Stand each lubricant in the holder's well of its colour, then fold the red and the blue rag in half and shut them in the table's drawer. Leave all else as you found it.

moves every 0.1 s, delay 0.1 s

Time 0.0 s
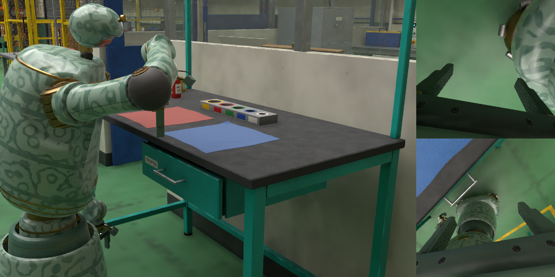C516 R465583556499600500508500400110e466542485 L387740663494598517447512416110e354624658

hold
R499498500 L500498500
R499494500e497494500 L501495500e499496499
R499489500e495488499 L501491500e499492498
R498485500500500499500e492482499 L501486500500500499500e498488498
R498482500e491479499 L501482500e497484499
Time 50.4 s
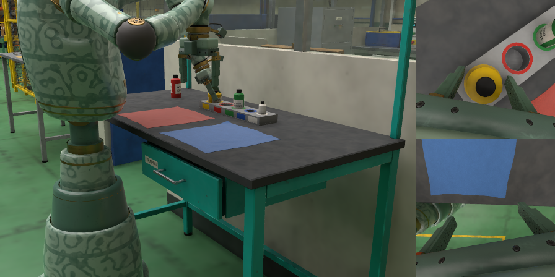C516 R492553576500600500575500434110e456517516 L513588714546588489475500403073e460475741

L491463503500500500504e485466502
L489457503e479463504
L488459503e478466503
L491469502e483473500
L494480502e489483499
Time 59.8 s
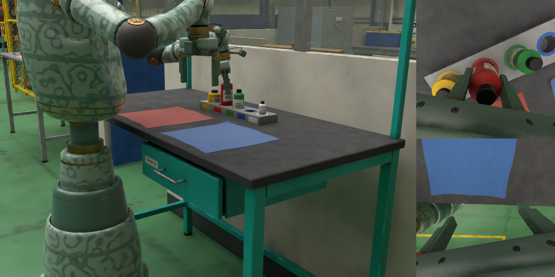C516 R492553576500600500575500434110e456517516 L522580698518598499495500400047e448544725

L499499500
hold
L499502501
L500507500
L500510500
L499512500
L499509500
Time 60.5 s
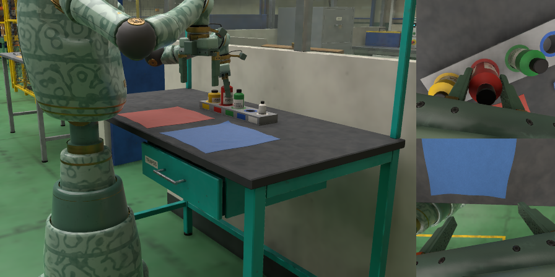C516 R492553576500600500575500434110e456517516 L522583698517598499494500400047e447544725

L499504500
L500500500500500500518
hold
hold
hold
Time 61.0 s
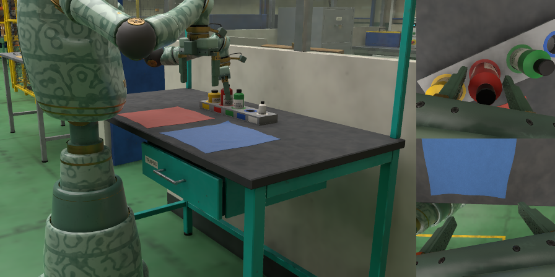C516 R492553576500600500575500434110e456517516 L522585698517598499494500400065e447545725

L499496500
L499489500
L499476501
L500462501
L495457507500498500500e506487510
L487460519500496499500
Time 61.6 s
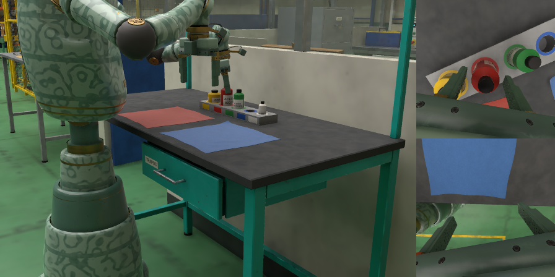C516 R492553576500600500575500434110e456517516 L522576698518598499494500400065e449542726

L478472532501494498500
L472486541501492497500
L468497545501491497500e463499534
L467500546501491497500e459499531
L468500546501491498500e457497529
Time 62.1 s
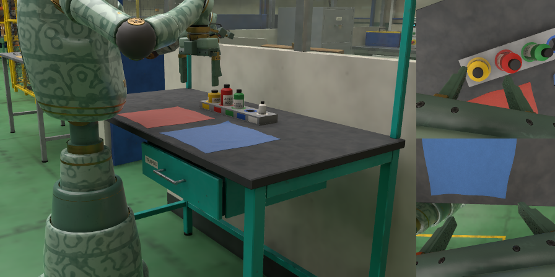C516 R492553576500600500575500434110e456518516 L511564715522597503506501400065e439538741

L468500547501491497500e456494527
L468501547502491497500e455492524
L468500546502491497500e454490521
L468500546501491497503e455489517
L468500545501491497500e455491512
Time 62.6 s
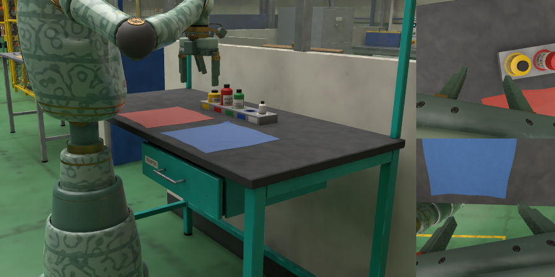C516 R492553576500600500575500434110e456517516 L495564739527596509522503402065e416535755

L468500545502491497500e457495506
L469500545502491497500e461501499
L468500546502491497500e465507493
L468500546501491497500e469510489
L468500546501491498500e474512487
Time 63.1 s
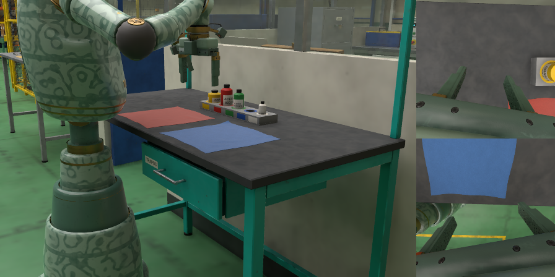C516 R492553576500600500575500434110e456518516 L480563763532594515537503407068e394534758

L468501546502490498500
L468501546502490497500
L468501546502490497500
L468501546502491497500
L468501545501491497500e493508491
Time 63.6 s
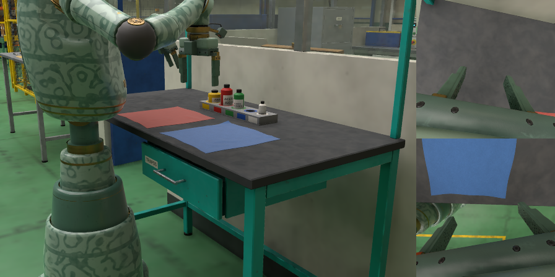C516 R492553576500600500575500434110e456518516 L464563788534591523552502415068e382539752

L468501544501491497500e497507493
L470501542501491497500
L475501535501492498500
L482502525501494499500
L490502514501497499500
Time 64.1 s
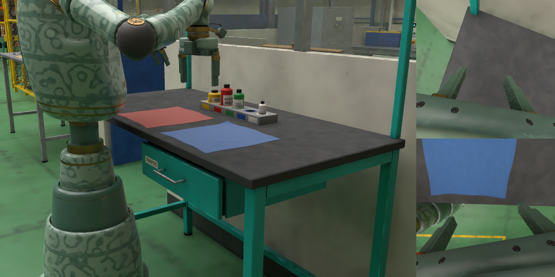C516 R492553576500600500575500434110e456518516 L448563811535589529564500423068e379541749

hold
hold
hold
hold
hold
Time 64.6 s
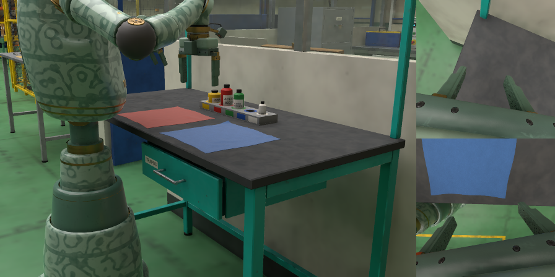C516 R492553576500600500575500434110e456517516 L446563814535588531566500425068e379541749

hold
L501500499
hold
L500500500
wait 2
B501494507
B502485518
B504473532
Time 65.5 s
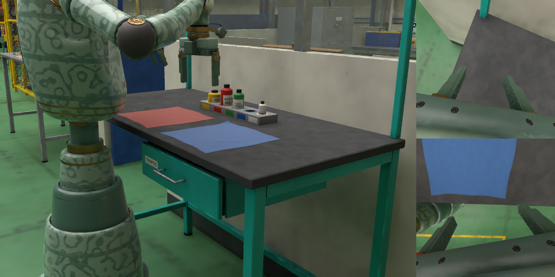C516 R492553577500600500576500434110e457517516 L445564814535588531567500425068e379541748

B505463543
B507455554
B509449562
B510444568
B510441571
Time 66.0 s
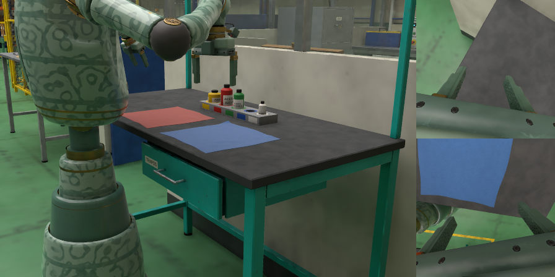C516 R503553574500600500584500446110e480517509 L423563803530588536576500436068e365541725

B510441572
B510443569
B510447564
B508453556
B506462546
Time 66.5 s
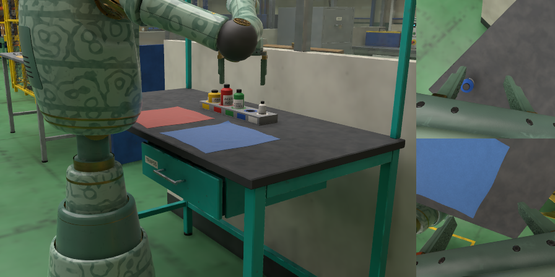C516 R525553575500600500596500471110e517517506 L385563773519588543591500459068e351541686

B504472534
B503482521
B501493509
hold
hold
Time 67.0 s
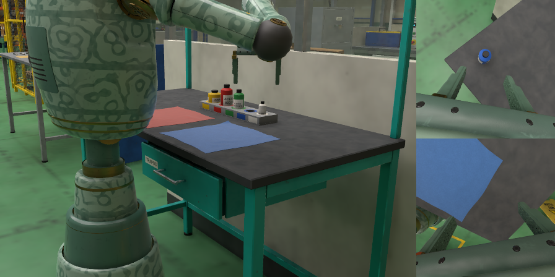C516 R534553577500600500598500481110e533517507 L373563758514588545595500469068e349541669

hold
hold
hold
hold
L499501501
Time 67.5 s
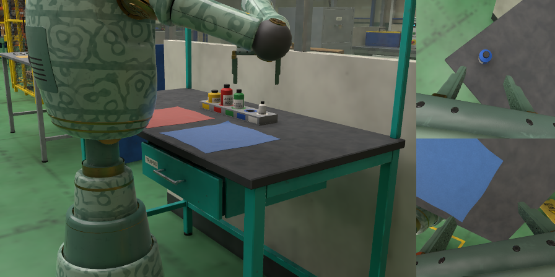C516 R534553577500600500598500482110e533517507 L373563759514588545595500469068e349541669

L501504504
L503510508
L504519516
L505528523
L506532525
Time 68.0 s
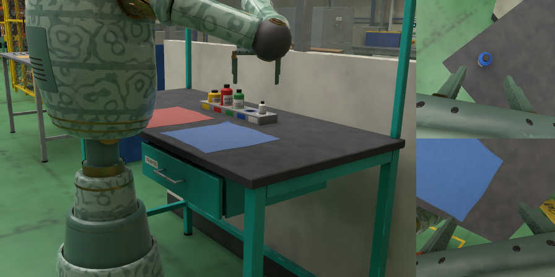C516 R534553577500600500598500481110e533517507 L374568762514589544595500469068e351542671

L506533523
L505532520
L504530516
L502524510
L501517504501500500461
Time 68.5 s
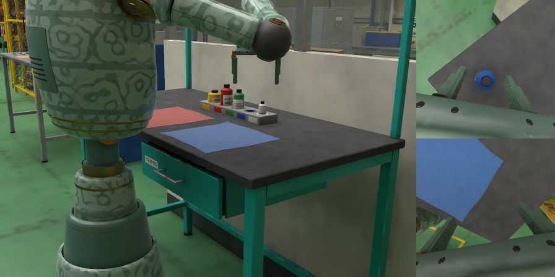C516 R534553577500600500598500482110e533517507 L377585774514589544595500469068e359542678

L500508501
hold
hold
hold
L500499500500500500495
L500498499
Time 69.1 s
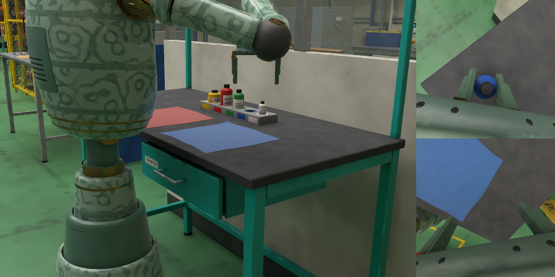C516 R534553577500600500598500481110e533517507 L377590775514588545595500469033e361543678

L501492499
L504485497
L515480491
L529478483500501500500
L539483476
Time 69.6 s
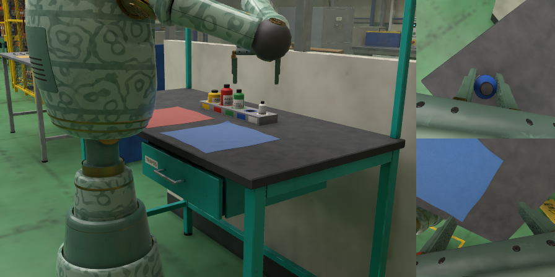C516 R533553577500600500598500482110e533517507 L382583772514588545595500469033e359543677

L545489472e506513489
L547493471499501499500e509514490
L548493471499502499500e511512493
L548493472
L548493471500502500500
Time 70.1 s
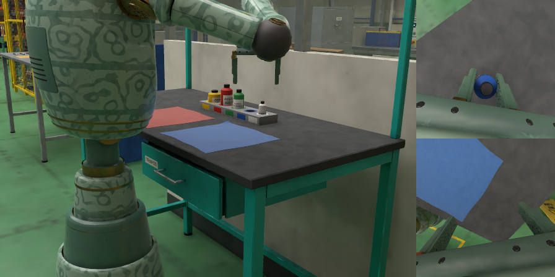C516 R534553577500600500598500482110e533517507 L405578757515588544595500467033e362549672

L548493471
L549493471
L548493472499502499500
L548493472
L547493471
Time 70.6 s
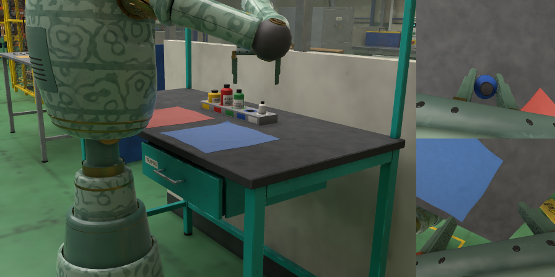C516 R534553577500600500598500481110e533517507 L427575744516588544594500466033e370553672

L547493471500501500500e533510499
L547493471500502500500e537510498
L547492472
L547493472500501500500
L547493472500502500500
